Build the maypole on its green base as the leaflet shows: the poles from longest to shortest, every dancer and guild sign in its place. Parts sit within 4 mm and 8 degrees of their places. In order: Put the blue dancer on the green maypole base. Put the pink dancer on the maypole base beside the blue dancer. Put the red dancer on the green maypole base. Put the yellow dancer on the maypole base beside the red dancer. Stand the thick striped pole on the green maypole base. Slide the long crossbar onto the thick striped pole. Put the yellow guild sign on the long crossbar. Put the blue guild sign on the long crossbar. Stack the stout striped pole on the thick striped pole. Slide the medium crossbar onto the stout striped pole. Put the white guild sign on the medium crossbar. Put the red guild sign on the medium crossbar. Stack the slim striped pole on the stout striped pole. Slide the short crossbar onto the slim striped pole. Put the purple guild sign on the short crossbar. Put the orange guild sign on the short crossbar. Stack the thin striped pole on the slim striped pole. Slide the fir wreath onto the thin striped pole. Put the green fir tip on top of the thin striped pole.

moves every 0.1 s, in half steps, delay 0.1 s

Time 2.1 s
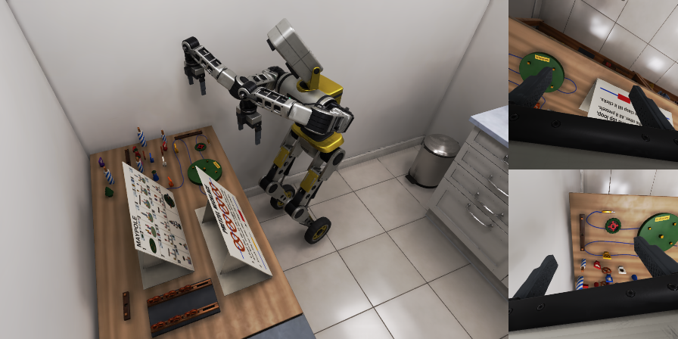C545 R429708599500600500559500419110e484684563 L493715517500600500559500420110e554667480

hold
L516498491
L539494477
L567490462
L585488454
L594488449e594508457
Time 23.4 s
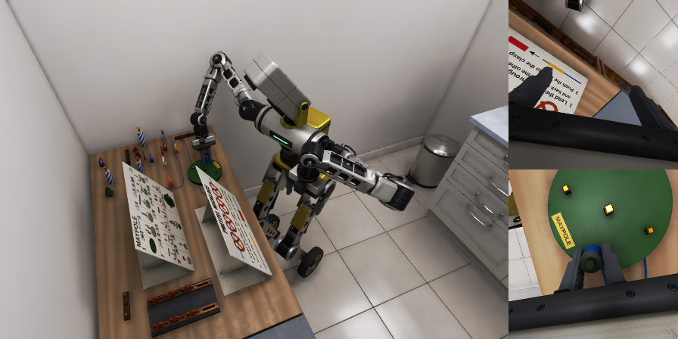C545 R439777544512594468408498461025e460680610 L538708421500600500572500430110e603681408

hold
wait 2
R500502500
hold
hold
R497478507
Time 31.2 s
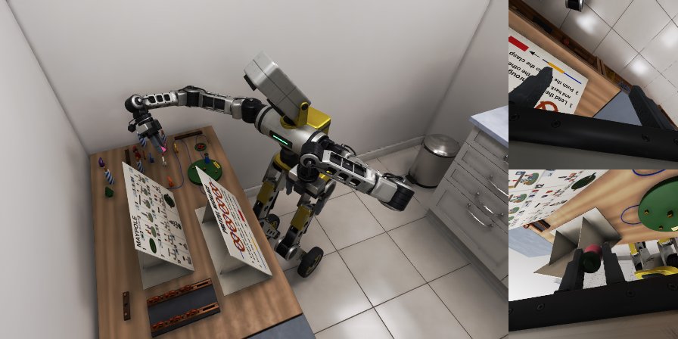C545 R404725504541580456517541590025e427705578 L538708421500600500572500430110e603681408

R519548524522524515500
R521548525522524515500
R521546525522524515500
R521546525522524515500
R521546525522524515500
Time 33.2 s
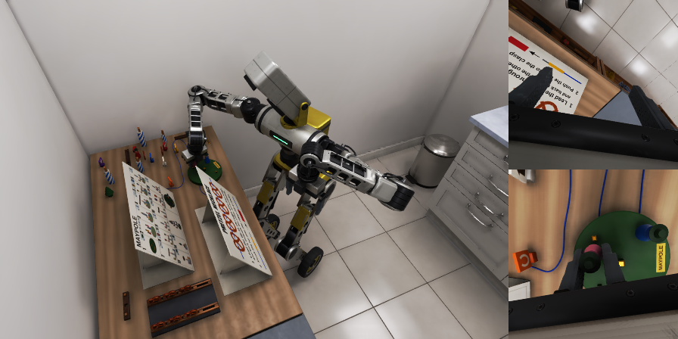C545 R425769529478594525577501564025e432710588 L538708421500600500572500430110e603681408

R500500500500500500500
hold
R497502501
R491512514
R483522523
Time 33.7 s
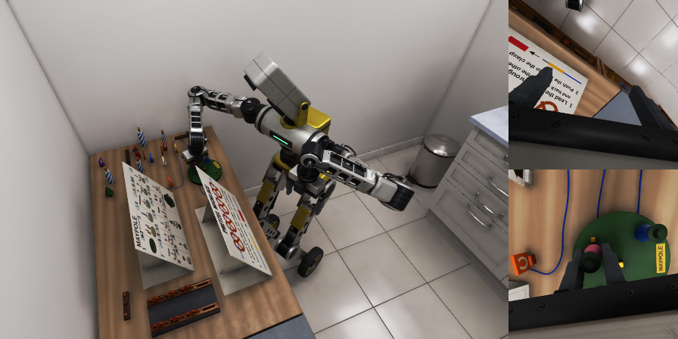C545 R425770530478594525578501563025e431711587 L538708421500600500572500430110e603681408

R484524520
R492524510
R499518502
R500512500
R500510500
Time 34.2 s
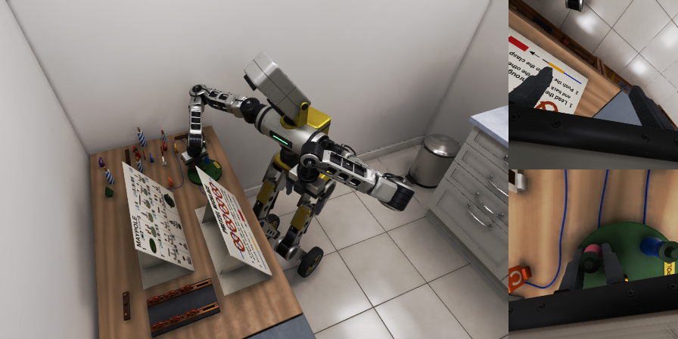C545 R422775533478594526578501563025e433711590 L538708421500600500572500430110e603681408

R500510500
hold
hold
hold
R500504500
R500508500500500500515
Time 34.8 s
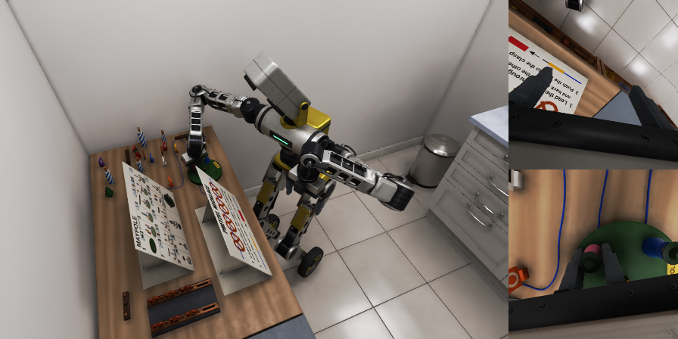C545 R422777533478594525578501563025e433711590 L538708421500600500572500430110e603681408

hold
hold
hold
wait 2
R505478493
R511452487e494488493
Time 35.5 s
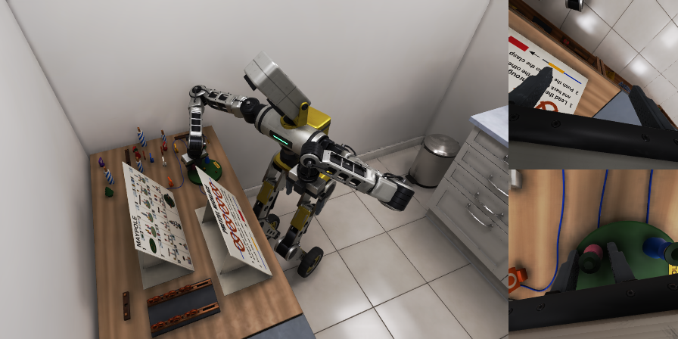C545 R422778533478594526578501563040e433711590 L538708421500600500572500430110e603681408

R516432480e492486488
R513424481500498500500e490484486
R490430492500490500500
R459446508500478500500
R429476525502470501500
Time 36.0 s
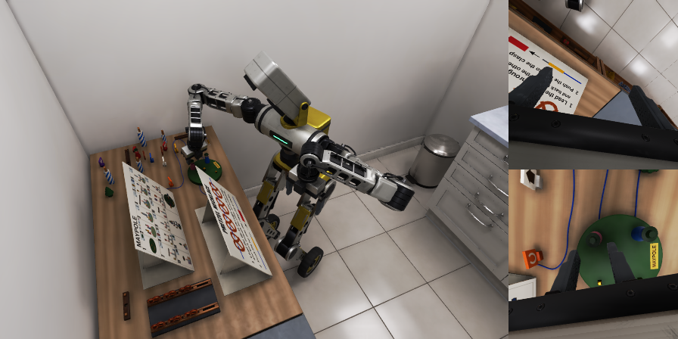C545 R424761530477594524575501566040e432708588 L538708421500600500572500430110e603681408

R412500535502466501500
R404510541500464500500
R403510543500462500500
R403512543502462501500
R403512543501462503500
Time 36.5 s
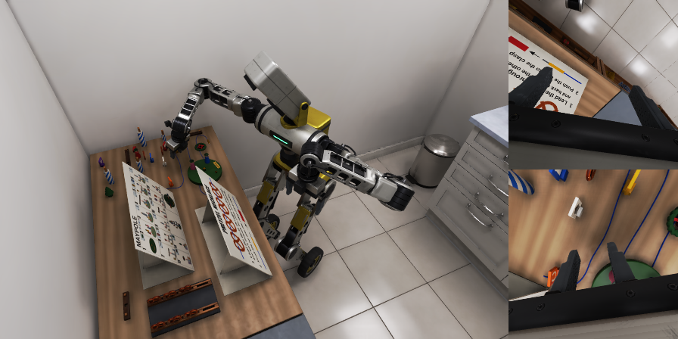C545 R401760538471594517552500585040e438706598 L538708421500600500572500430110e603681408

R403512543499462502500
R403510543499462502500
R404510541499462502500
R404512539502462501500
R404512539502462501500
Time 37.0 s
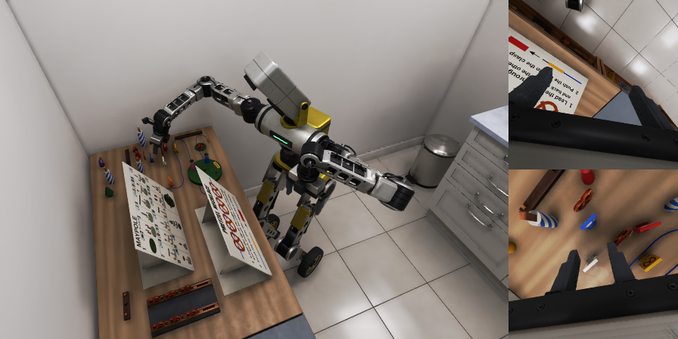C545 R373763551467594505516500599040e440705600 L538708421500600500572500430110e603681408

R406512540499462502500
R419510534499468502500
R439508526499476502500
R465506513499486502500
R488502504
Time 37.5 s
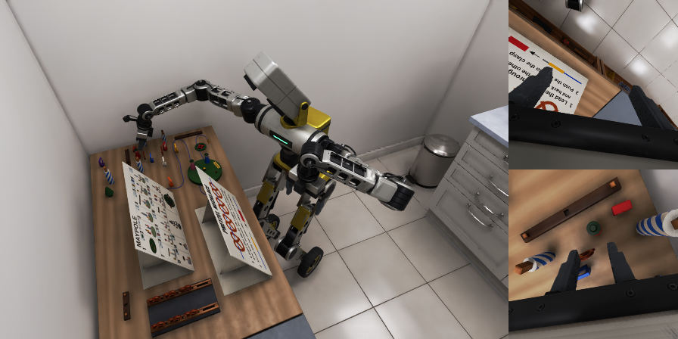C545 R354765559467594496489500599040e436707594 L538708421500600500572500430110e603681408

hold
hold
R491524501
R483548500
R477564498
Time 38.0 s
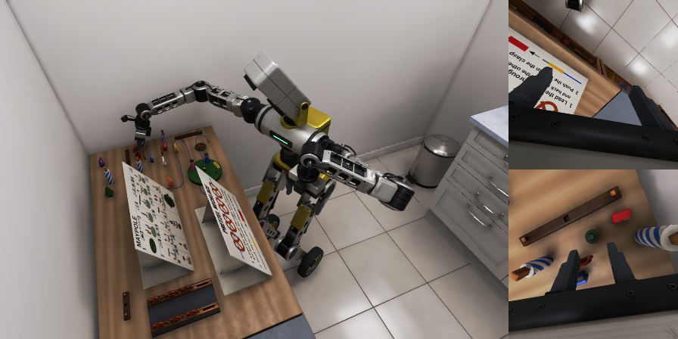C545 R352767559466594495487500599040e435708593 L538708421500600500572500430110e603681408

R476564495
R482552497e483512472
R487536500502500501500
R492516499
hold
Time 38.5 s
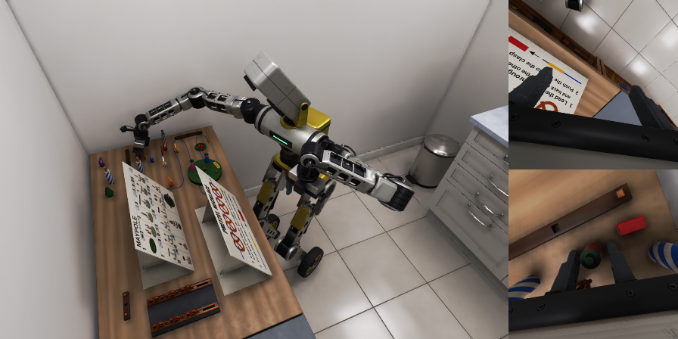C545 R346781559466594496487500599040e431712586 L538708421500600500572500430110e603682408

hold
R500498500500500500460
hold
R500500500
hold
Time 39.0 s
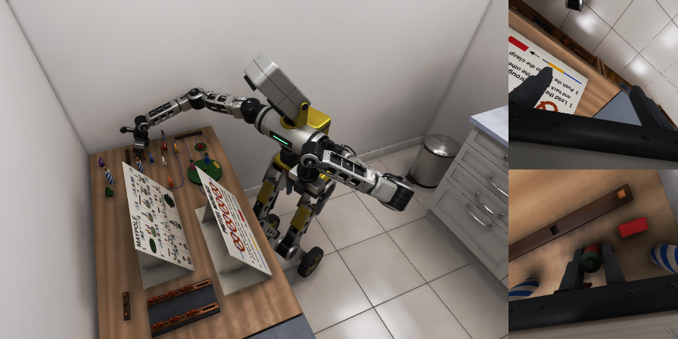C545 R346782559466594496487500599025e430712585 L538708421500600500572500430110e603682408

hold
hold
R500476500
R503448497498500499500
R514424486496498494500
R528416472492494488500
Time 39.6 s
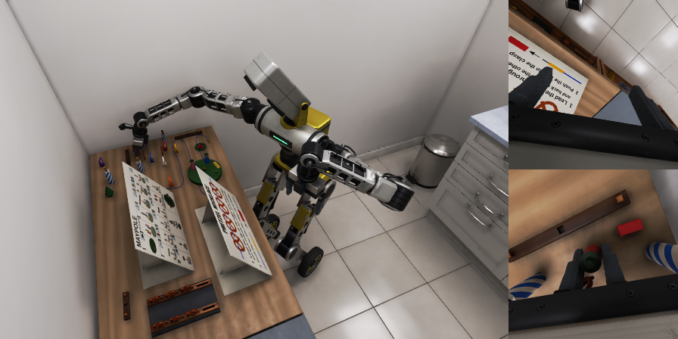C545 R347775558467594495487501599025e431711587 L538708421500600500572500430110e603682408

R544424452483488483500
R555438437479484477500
R562446431478484475500
R565448430476484474500
R564448432476484474500
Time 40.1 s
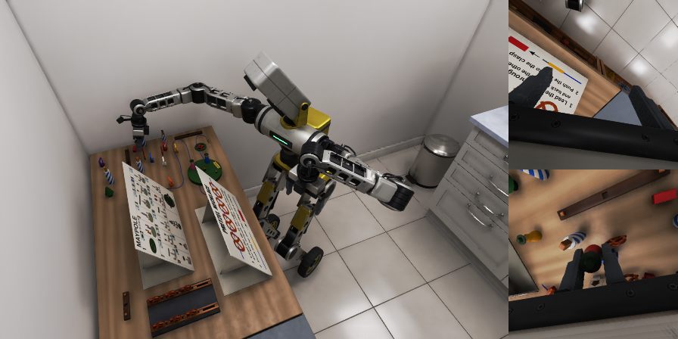C545 R362755542488596474477523595025e432707589 L538708421500600500572500430110e603682408

R564448432476484474500
R565446430476484474500
R565446430478484473500
R564444432478484475500
R563444434476484474500
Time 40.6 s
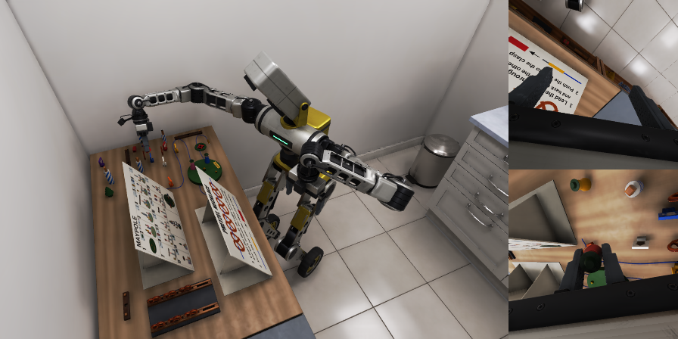C545 R377742526512589457472545585025e431706587 L538708421500600500572500430110e603682408

R563444434476484474500e491494484
R563444434478484475500e491494479
R563442434478482475500e491496478
R561444440478484475500e489500479
R552452447480486480500e491500484
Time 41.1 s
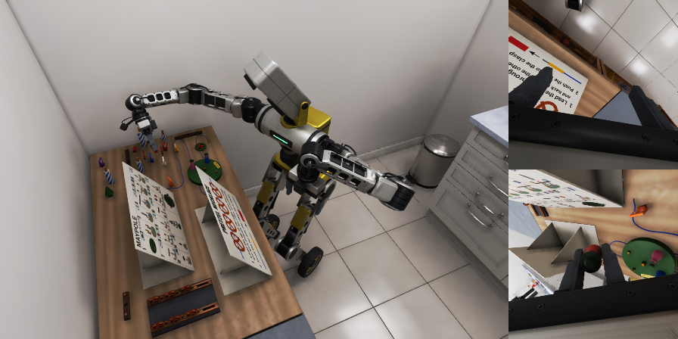C545 R396725507542570442475570567025e428705581 L538708421500600500572500430110e604681408

R541464460485490484500e492500486
R524478477491494490500
R507492492
hold
hold
R509510505498492506500
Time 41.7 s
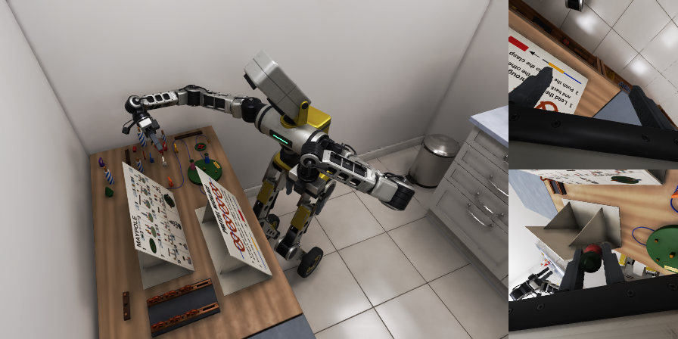C545 R401720501550562440477577560025e427705579 L538708421500600500572500430110e604681408

R519520511496484511500
R528528517494478517500
R533532519492472521500
R535534522494470521500
R535534522494470521500
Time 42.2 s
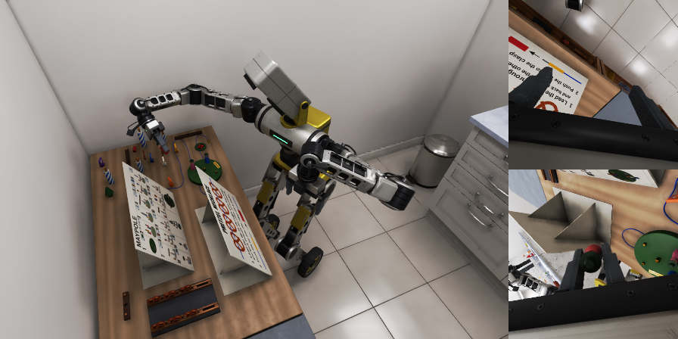C545 R408726505552566446456575550025e430706585 L538708421500600500572500430110e604681408

R535534522492470521500
R535534520492470521500
R533534519494470521500
R533536521494470521500
R535534520492470521500
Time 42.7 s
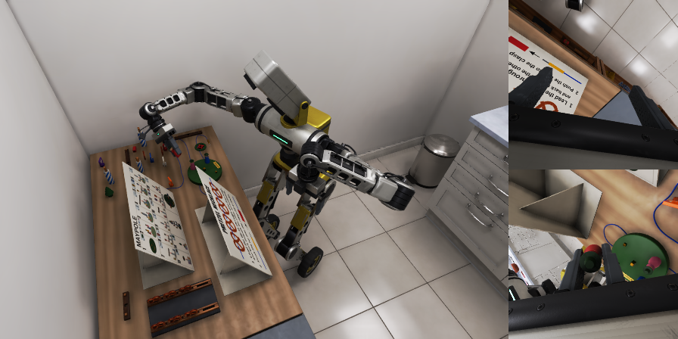C545 R417736510551574456431566530025e434706591 L538708421500600500572500430110e604681408

R535534522492470522500
R533534521492470522500
R533534519492470521500
R533534519492470521500
R531534520494470521500
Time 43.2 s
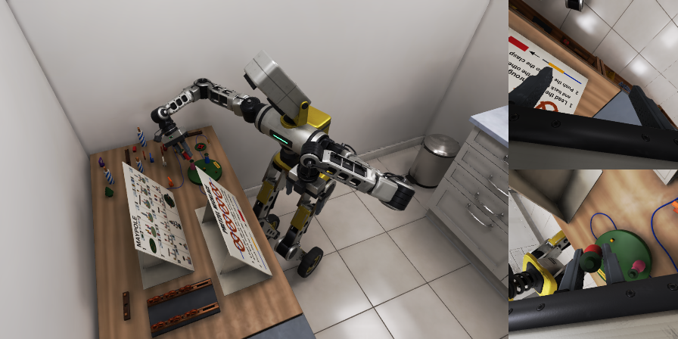C545 R426745515547580464414552503025e438705598 L538708421500600500572500430110e604681408

R531534520494470521500
R532534518492470521500e519500522
R533534519492470521500e519500522
R533534519494470521500e520496520
R532532518492470522500e519494522
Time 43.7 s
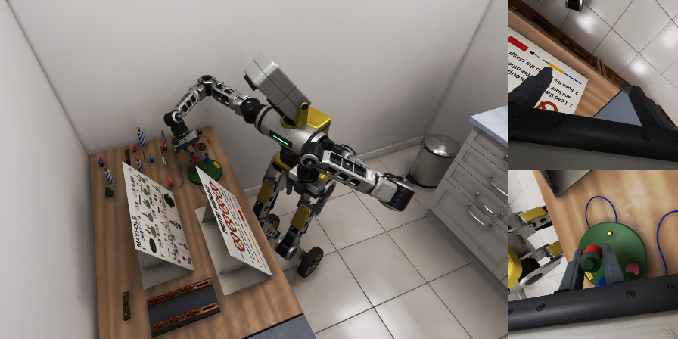C545 R435754521539587470409533475025e443704603 L538708421500600500572500430110e603682408

R532534518492470521500
R532534518492472521500
R532534518494470521500
R532534518492470522500
R530532518492472521500
